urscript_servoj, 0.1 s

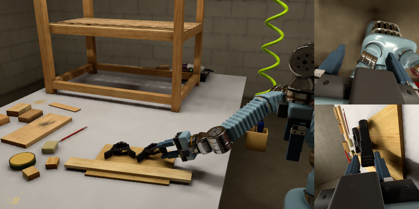R joints -37 43 3 86 82 -50 10, 679 71 58, 91 -9 -41, -41 -1 -91, 35. L joints -11 -13 13 84 -17 116 18, 280 250 251, 0 0 -100, 0 -100 0, 94. Torso joints 246. Camera 391 988 623, 30 -88 -37, -95 -32 1
servoj([-0.6442, 0.7536, 0.0474, 1.4956, 1.4371, -0.8686, 0.1759]) # right
rq_move(161) # right
servoj([-0.1970, -0.2264, 0.2311, 1.4742, -0.2968, 2.0166, 0.3072]) # left
rq_move(0) # left
set_torso([0.246])

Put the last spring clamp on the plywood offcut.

servoj([-0.6206, 0.7616, 0.0803, 1.4384, 1.5580, -0.8718, 0.0375]) # right
rq_move(140) # right
